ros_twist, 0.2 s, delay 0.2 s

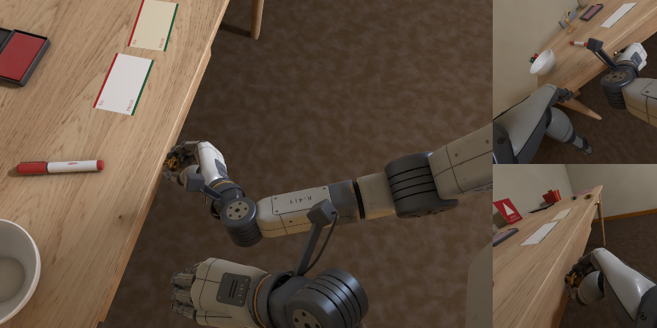R 536 -192 28, 81 0 -59, 1 -100 1, 20, tips 16 28 124, 21 61 125, 4 64 126, -12 57 122, -28 88 110. L 365 15 141, 0 0 -100, -100 0 0, 96, tips 15 12 123, 21 -106 124, 4 -106 125, -13 -107 122, -28 -104 102. Camera 343 90 738, 7 -41 -91, -96 -27 5

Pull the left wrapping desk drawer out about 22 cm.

right_twist: {linear: {x: -0.166, y: 0.000, z: -0.001}, angular: {x: 0.00, y: 0.00, z: 0.00}}
right_gripper: {position: 0.005}
right_thumb: {thumb_x: 0.000, thumb_y: 0.000, thumb_z: 0.000}
right_index: {index_x: 0.000, index_y: 0.000, index_z: 0.000}
right_middle: {middle_x: 0.000, middle_y: 0.000, middle_z: 0.000}
right_ring: {ring_x: 0.000, ring_y: 0.000, ring_z: 0.000}
right_little: {little_x: 0.000, little_y: 0.000, little_z: 0.000}
left_twist: {linear: {x: 0.000, y: 0.000, z: 0.000}, angular: {x: 0.00, y: 0.00, z: 0.00}}
left_gripper: {position: 0.096}
left_thumb: {thumb_x: 0.000, thumb_y: 0.000, thumb_z: 0.000}
left_index: {index_x: 0.000, index_y: 0.000, index_z: 0.000}
left_middle: {middle_x: 0.000, middle_y: 0.000, middle_z: 0.000}
left_ring: {ring_x: 0.000, ring_y: 0.000, ring_z: 0.000}
left_little: {little_x: 0.000, little_y: 0.000, little_z: 0.000}
